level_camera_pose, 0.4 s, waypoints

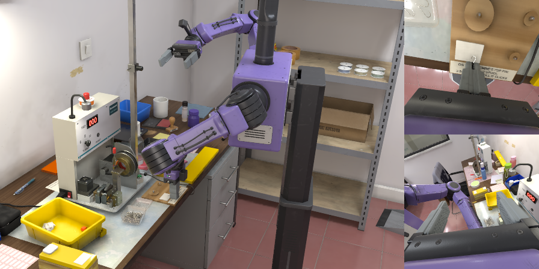R -80 479 1656, -44 30 -85, -87 10 49, 94. L -68 986 1601, 0 100 0, 37 0 93, 3. Base. Camera 1007, 2 41 91, 100 -4 0
R480620664456530415413510549094 L483747650500600500537500593003 B500500500

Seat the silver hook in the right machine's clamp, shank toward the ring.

L483746650500600500537500593000
